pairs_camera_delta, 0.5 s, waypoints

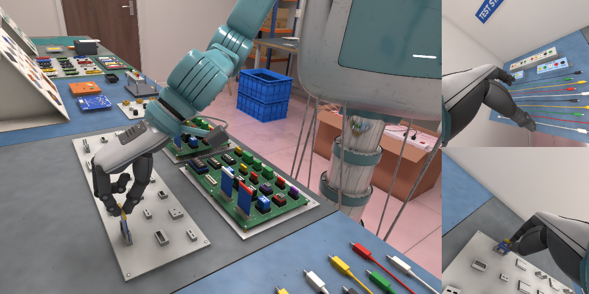R -150 92 434, -16 90 41, -88 6 -46, 0, tips 15 41 124, 17 55 125, 6 44 71. L 301 -38 212, -5 88 47, 40 -41 82, 96, tips 15 12 123, 21 -106 124, 4 -106 125. Base. Camera 356, 5 -88 -47

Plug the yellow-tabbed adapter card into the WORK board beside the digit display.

R: position x=+1 y=-18 z=-10 thumb thumb_x=+1 thumb_y=+11 thumb_z=-4 index index_x=+1 index_y=-10 index_z=-4 middle middle_x=+0 middle_y=+0 middle_z=-5 | L: position x=+0 y=+0 z=+0 | base forward=+0 left=+0 turn_left=+0.0
